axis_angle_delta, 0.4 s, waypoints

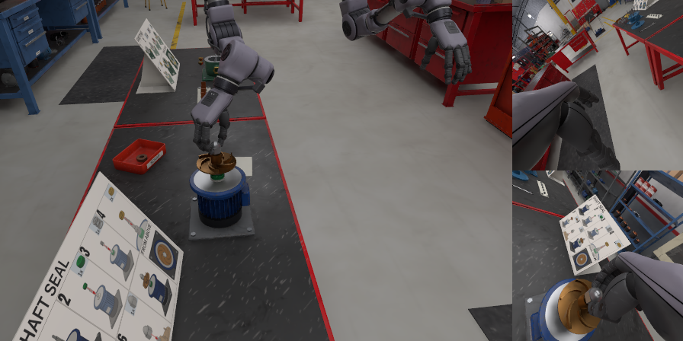R 541 -329 1040, -1 0 -100, 47 -88 0, 23, tips 12 27 124, 22 65 125, 5 64 125, -12 43 56, -28 40 51. L 532 325 1150, 0 0 -100, -100 0 0, 96, tips 15 12 123, 26 -105 124, 5 -106 125, -16 -106 122, -40 -102 103. Base. Camera 1353 -481 1520, -79 25 -56, 31 95 -1

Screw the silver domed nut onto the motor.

right position: 0.9 -0.2 -0.1; rotation: 0.05 0.00 1.00 3.5; gripper: 3.4; thumb: 0.2 -0.7 0.0; index: 0.1 0.7 0.0; middle: 0.0 0.9 0.0; ring: 0.0 -0.1 0.3; little: 0.0 -0.1 0.2
left position: 0.0 0.0 0.0
base: 0.0 0.0 0.0
